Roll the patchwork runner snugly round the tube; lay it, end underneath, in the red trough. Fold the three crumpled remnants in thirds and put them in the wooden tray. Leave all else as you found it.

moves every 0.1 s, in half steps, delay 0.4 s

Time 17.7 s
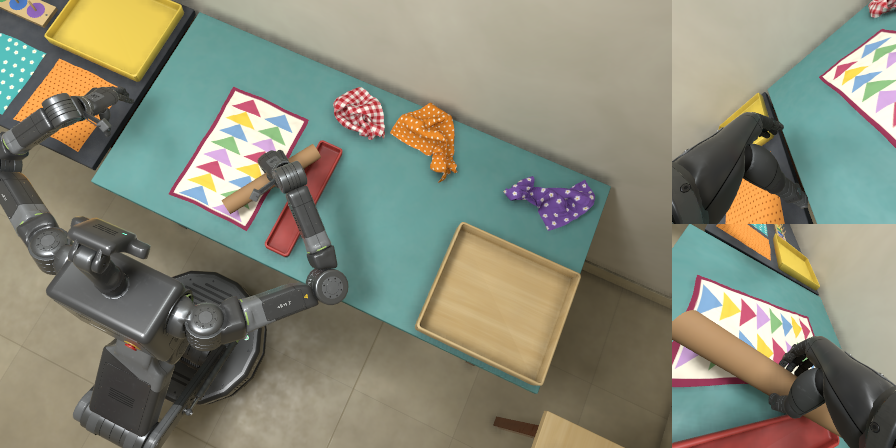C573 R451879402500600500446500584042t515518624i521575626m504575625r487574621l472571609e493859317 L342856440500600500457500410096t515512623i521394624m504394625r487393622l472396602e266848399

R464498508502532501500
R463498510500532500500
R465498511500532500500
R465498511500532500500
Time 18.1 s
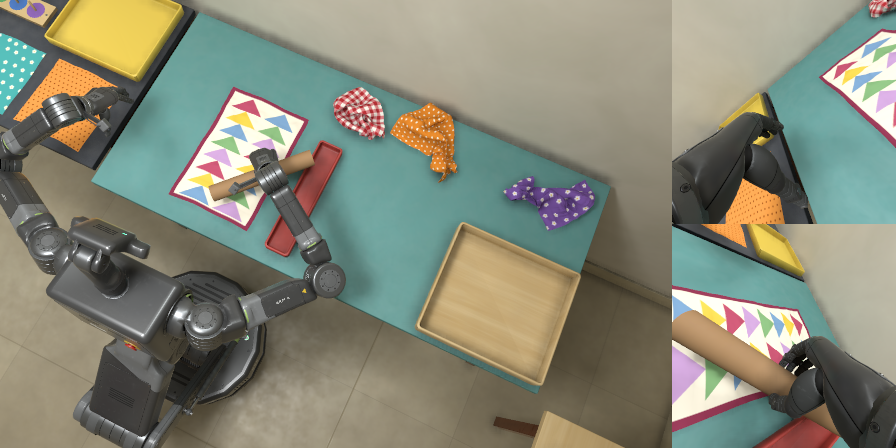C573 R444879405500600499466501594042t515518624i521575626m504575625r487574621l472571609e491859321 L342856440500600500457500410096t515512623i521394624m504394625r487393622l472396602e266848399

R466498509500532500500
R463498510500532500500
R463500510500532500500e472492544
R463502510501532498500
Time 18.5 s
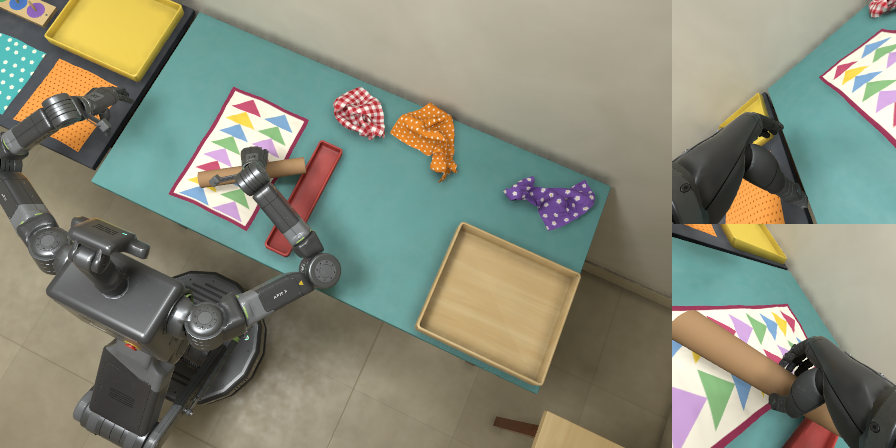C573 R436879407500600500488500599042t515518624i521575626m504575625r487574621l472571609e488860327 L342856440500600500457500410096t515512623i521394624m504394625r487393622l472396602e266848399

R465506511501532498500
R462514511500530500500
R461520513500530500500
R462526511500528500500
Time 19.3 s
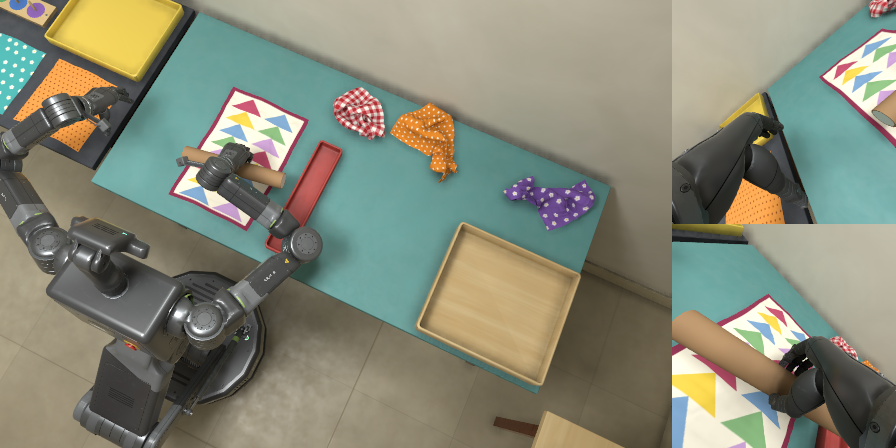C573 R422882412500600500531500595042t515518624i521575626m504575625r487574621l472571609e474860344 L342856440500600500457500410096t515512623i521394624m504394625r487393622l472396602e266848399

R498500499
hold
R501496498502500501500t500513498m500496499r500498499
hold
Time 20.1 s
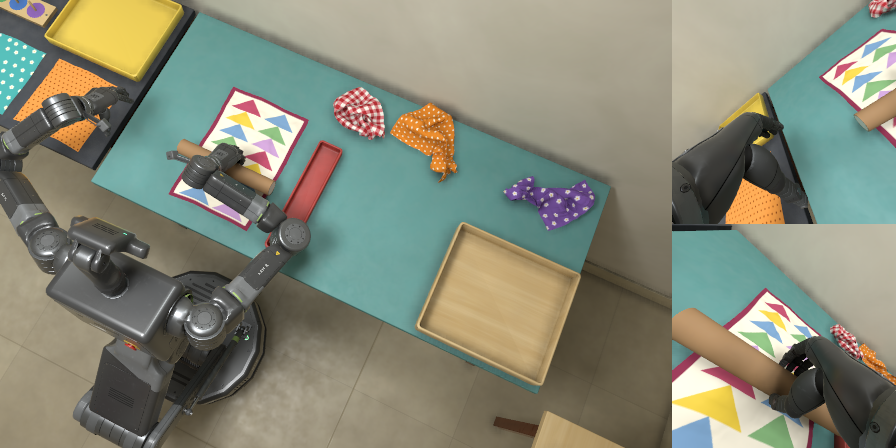C573 R416887414500600500544500590042t515518624i521575626m504575625r487575622l472571609e468862349 L342856440500600500457500410096t515512623i521394624m504394625r487393622l472396602e267848399

R504510497
R504510497
R504510497
R505510496
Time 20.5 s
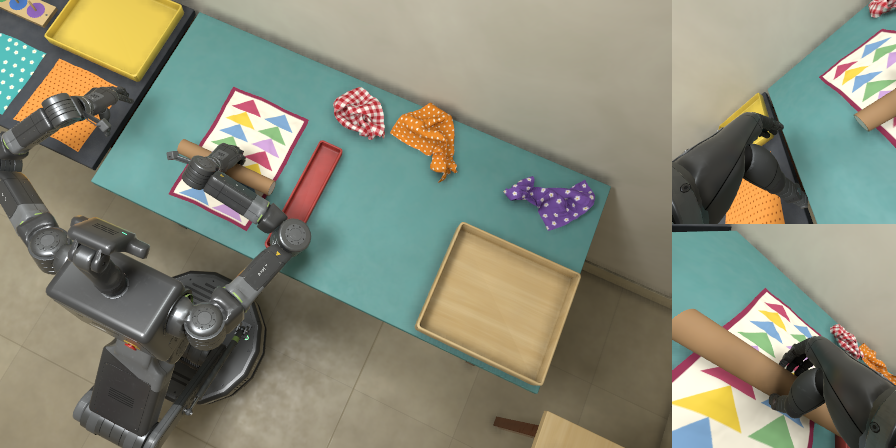C573 R416888414500600500544500590042t515517624i521574625m504575625r487574621l472571609e468863349 L342856440500600500457500410096t515512623i521394624m504394625r487393622l472396602e267848399

R505508496
R502508496
R501506498
R501506498
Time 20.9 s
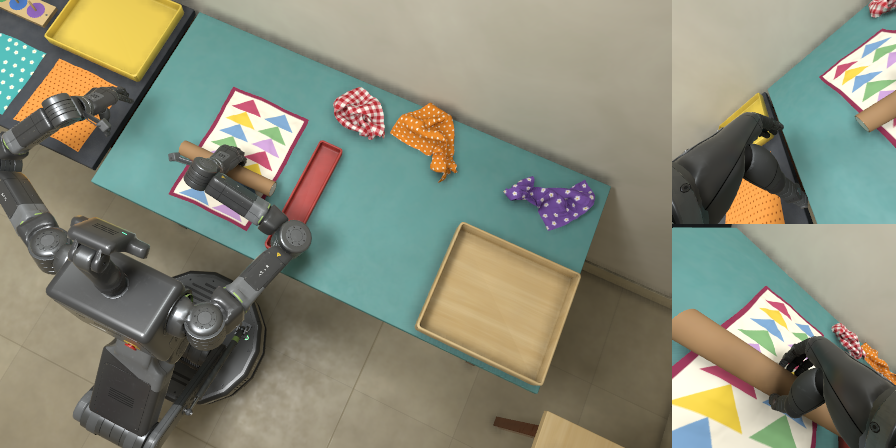C573 R416890414500600500544500590042t515517624i521574625m504575625r487574621l472571609e468864348 L342856440500600500457500410096t515512623i521394624m504394625r487393622l472396602e267848399

R501504498
R502504496
R502504496
R499504497
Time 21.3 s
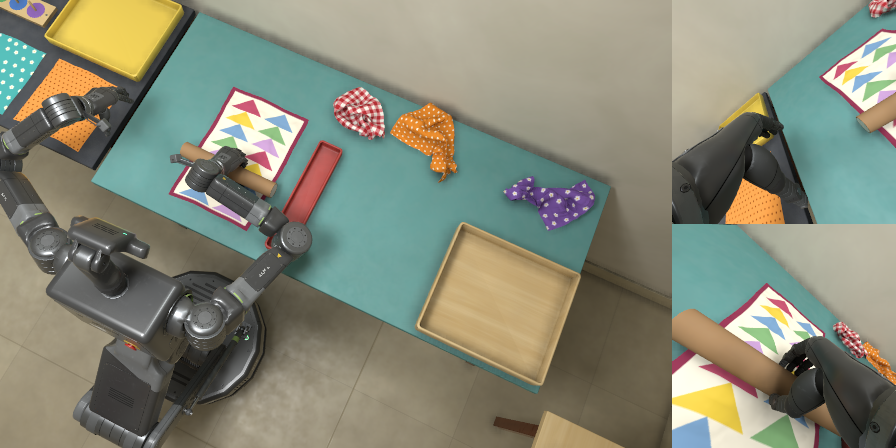C573 R417892414500600500544500590042t515517624i521574625m504575625r487574621l472571609e469865347 L342856440500600500457500410096t515512623i521394624m504394625r487393622l472396602e267848399

R499506497
R501506498
R501504498
R501496498
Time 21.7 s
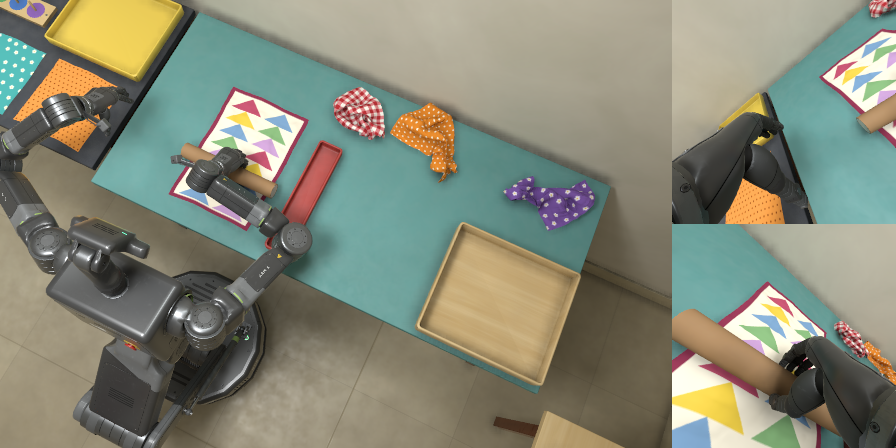C573 R417894414500600500544500590042t515517624i521574625m504575625r487574621l472571609e469866347 L342856440500600500457500410096t515512623i521394624m504394625r487393622l472396602e266848399

hold
hold
hold
hold
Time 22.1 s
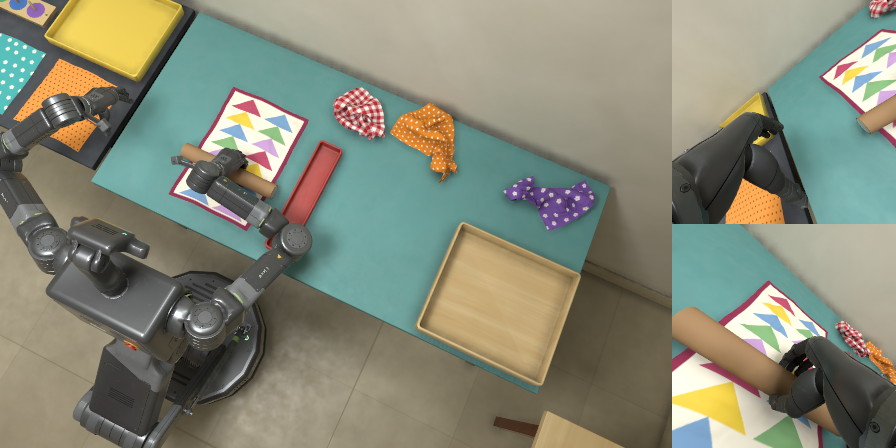C573 R416895414500600500544500590042t515517624i521574625m504575625r487574621l472571609e469867347 L342856440500600500457500410096t515512623i521394624m504394625r487393622l472396602e266848399

hold
R502498496t501510499i500494499m500497499r500500501
Rt500503500i500498500m500499500r500500501
Rt500499500i500501500m500501500r500501500l500501500
R501498498t500499500i500501500m500502500l500502500
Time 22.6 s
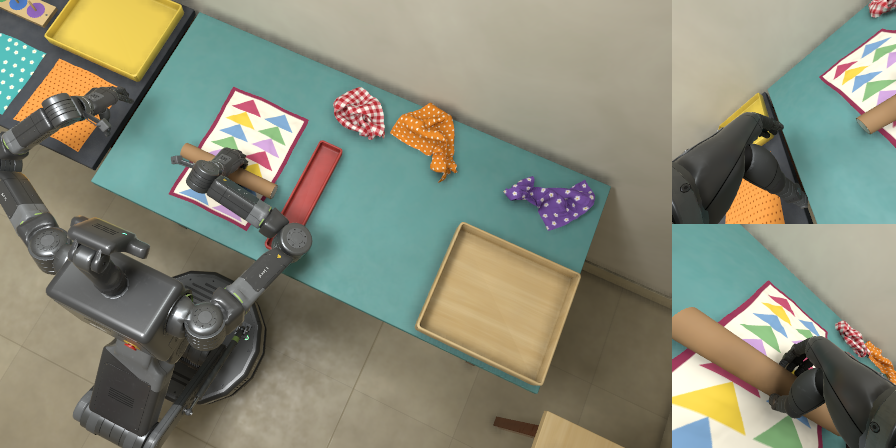C573 R416895414500600500544500590042t515517624i521574625m504575625r487574621l472571609e468867347 L342856440500600500457500410096t515512623i521394624m504394625r487393622l472396602e267848399

Rt500499500i500502500m500502500r500502499l500503500
Rt500498500i500502500m500503500r500503500l500503500
Rt500495500i500506500m500505500r500507500l500507500
Rt500492500i500508500m500508500r500509500l500515500
Rt500494500
Rt500497500
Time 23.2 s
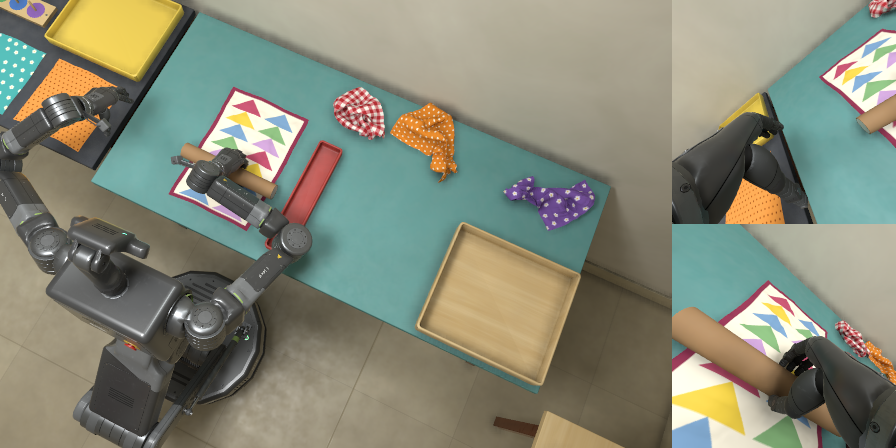C573 R417895414500600500544500590047t515515625i521576626m504577625r487576622l472572609e469867347 L342856440500600500457500410096t515512623i521394624m504394625r487393622l472396602e267848399

hold
hold
Rt500501500
hold
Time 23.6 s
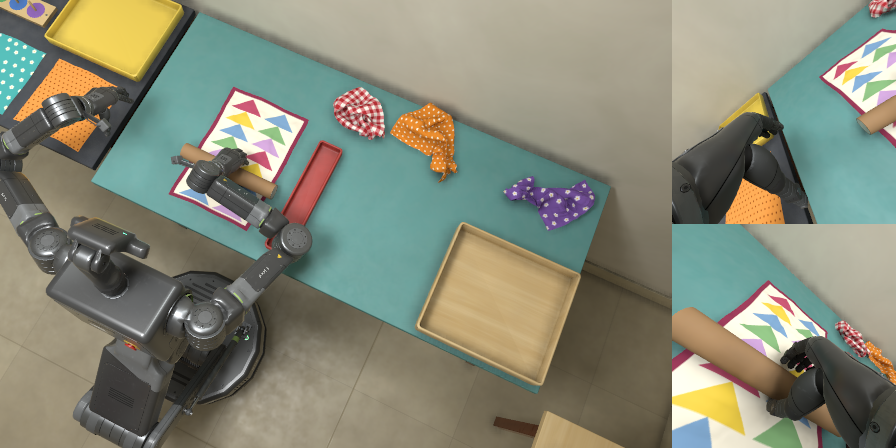C573 R417895414500600500544500590061t515508625i521584626m504584625r487585622l472587610e469867347 L342856440500600500457500410096t515512623i521394624m504394625r487393622l472396602e267848399

hold
hold
hold
R502498496
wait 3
R501490498
R501480498
R499466497
R499460497
R499458497
R501462498
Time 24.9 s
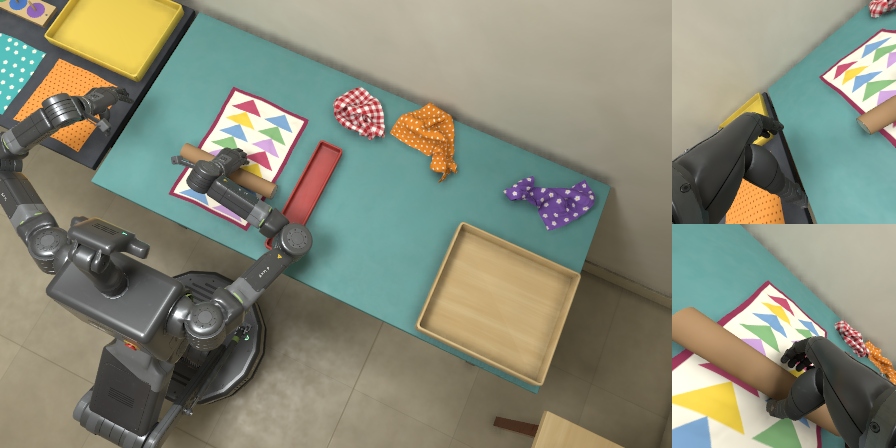C573 R417894414500600500544500590062t515508625i521585626m504585625r487585622l472588609e469867347 L342856440500600500457500410096t515512623i521394624m504394625r487393622l472396602e267848399

R501472498
R501480498
hold
R501494498
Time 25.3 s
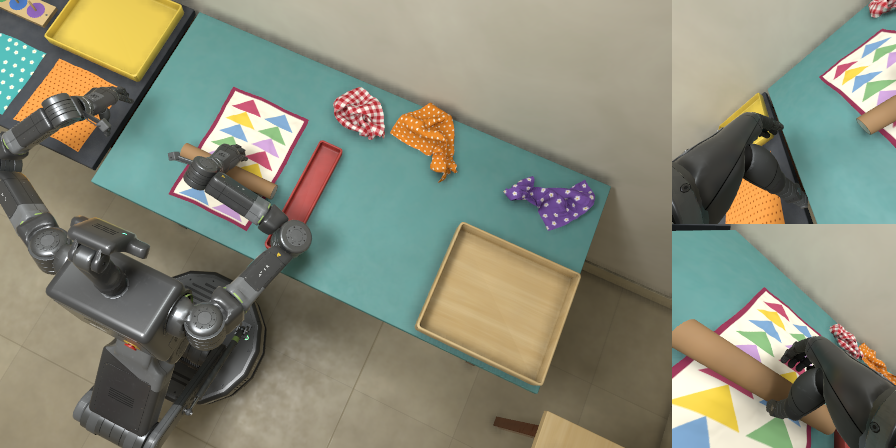C573 R417887414500600500544500590062t515508625i521585626m504585625r487585622l472588609e468863348 L342856440500600500457500410096t515512623i521394624m504394625r487393622l472396602e267848399

hold
hold
R504496488t501501500i500499500m500499500l501499500e508488498 L508504489t500498500i500501500m500501500r500503500l500502501
R510492478t501506500i500497500m500498500r500498500l501497500e518482492 L519512478t500490503i500505502m500503501r500506500l500504502
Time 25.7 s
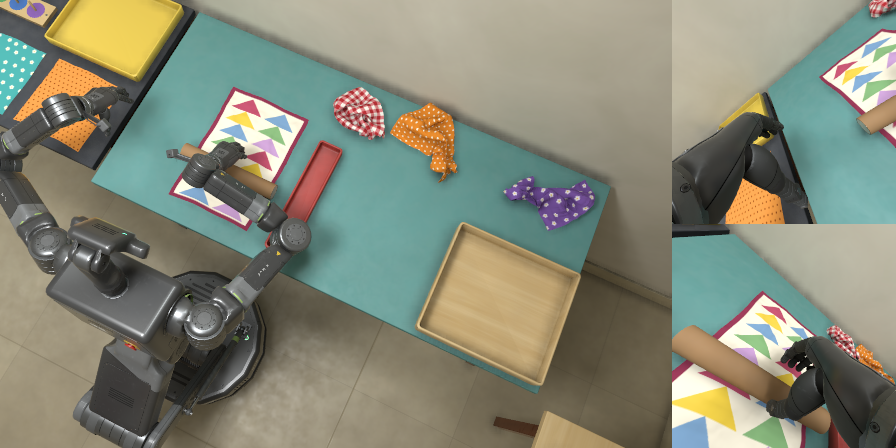C573 R417884414500600500544500590062t515508625i521585626m504585625r487585622l472588609e468861349 L342856440500600500457500410096t515512623i521394624m504394625r487393622l472396602e267848399

R518490467t500500499i500500499m501500500e530474482 L530524466t500496501i500504501m500505500r500504500l500503502
R524488459t500504500i500498500m500498500r500497500l500498500e536468476 L538530459t500494501i500507501m500507500r500505500l500503502
R525488454t499500500m500498500e538462471 L541532454500502500500t500498500i500505500m500510500r500505500l500506503
R523488453t500504500i500497500m500499500r500498500l500498500e536464471 L541534454t500495500i500506500m500506500r500507500l501508504
R523490453t500501500m500498500r500498500l500500499e531472471 L541534454t500492500i500509500m500504500r500510500l501508503
R522492455498502499500t500503500m500499500r500497500l500497500e529478470 L540534456i500506500m500506500r500507500l500504502
